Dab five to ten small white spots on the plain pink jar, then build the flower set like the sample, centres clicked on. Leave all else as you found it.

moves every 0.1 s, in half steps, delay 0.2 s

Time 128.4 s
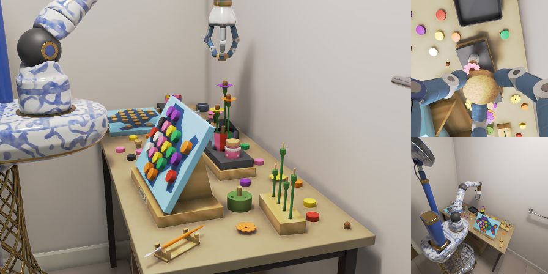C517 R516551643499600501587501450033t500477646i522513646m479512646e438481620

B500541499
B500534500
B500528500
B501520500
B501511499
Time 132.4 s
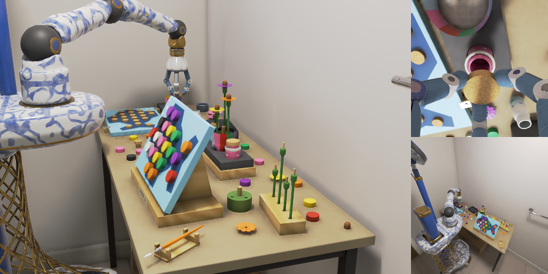C517 R474603736499600500587501450033t500478646i522514646m479512646e420518679

R498520502
R500518502
R500516500
R500514500
R500510500
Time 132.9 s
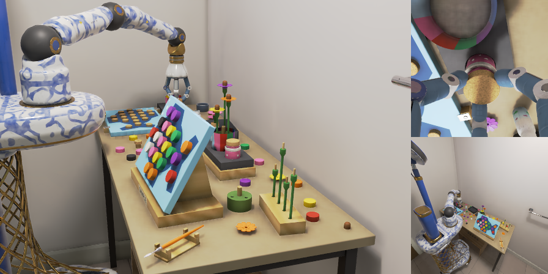C517 R473610738500600500587500450032t500478646i522514646m479512646e421524680

hold
R500508498498500500500
hold
hold
R500506498t499514494i483489492
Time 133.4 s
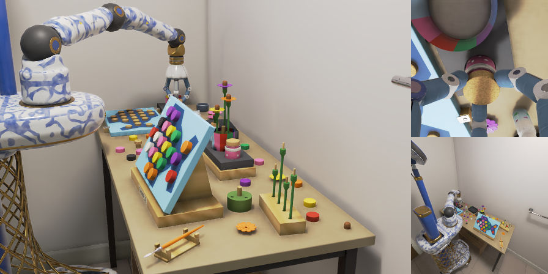C517 R473611738500600500587499450032t500478646i522514646m479512646e421525680

R500502498t499511496i487492495m515491493
Rt500504499i495497499m505497498
Rt500499500i500501500m499500500
Ri501501500m499501500
Rt500498500i501501500m499501500
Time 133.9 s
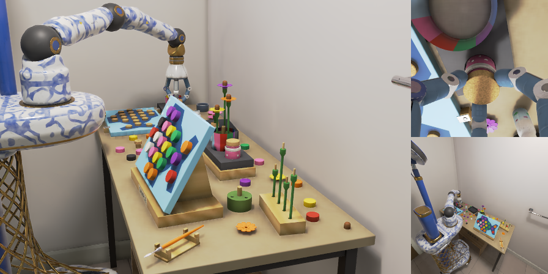C517 R473610738500600499587500450034t500477646i522514647m478512646e421524680

R500502500t500498500i502501500m499501500
Rt500496500i503502500m497502500
hold
Rt500497500i501501500
Rt500498500i500499500
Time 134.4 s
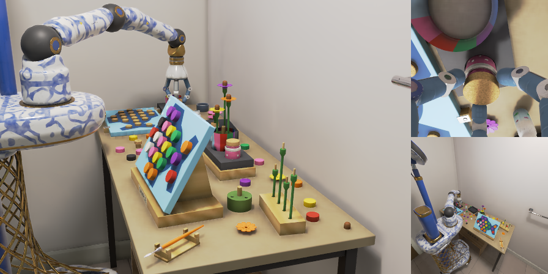C517 R473611738500600499587500450042t500473646i526516647m474515647e421525680

Rt500498500i500499500
hold
hold
R502500498508500499500t500497500i502501500m498501500
R501500496516500498500
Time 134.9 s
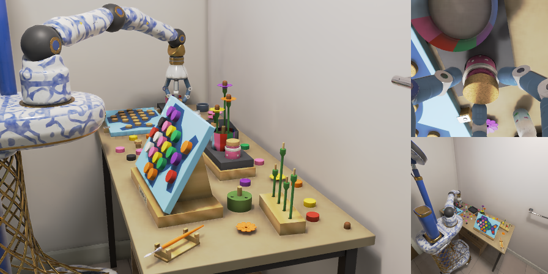C517 R473611738500600499587500450045t500470646i526516647m473515647e421525680

R499498492522500497500
R499498492524500497500
R497500494522500497500
R499500496516500498500
R499498496508500497500
